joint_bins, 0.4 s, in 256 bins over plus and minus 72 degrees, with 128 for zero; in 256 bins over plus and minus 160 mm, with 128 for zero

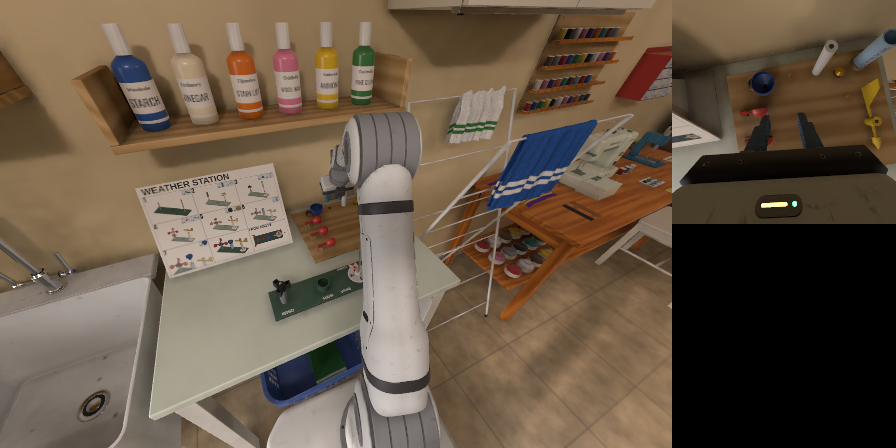R joints 14 30 93 11 31 -20, 709 -143 148, 45 -2 -89, -4 -100 0, 39. Torso joints 500. Base. Camera 3 120 660, 71 -27 -65, -36 -93 0

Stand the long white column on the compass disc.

133 148 94 120 139 143 90 128 128 128 128
